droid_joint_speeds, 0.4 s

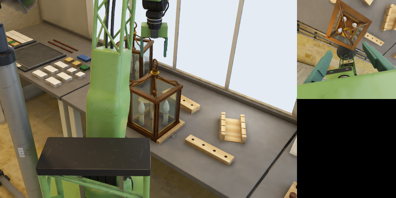R joints 17 12 121 0 47 -17, 596 -161 421, 0 0 -100, 0 -100 0, 90. Torso joints 678. Base. Camera -706 -120 1029, 84 -1 -54, -1 -100 2

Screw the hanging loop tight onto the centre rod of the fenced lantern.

[-0.01, -0.28, 0.28, 0.00, 0.01, 0.01, 0.00, 0.000, 0.000, 0.000, 0.000]
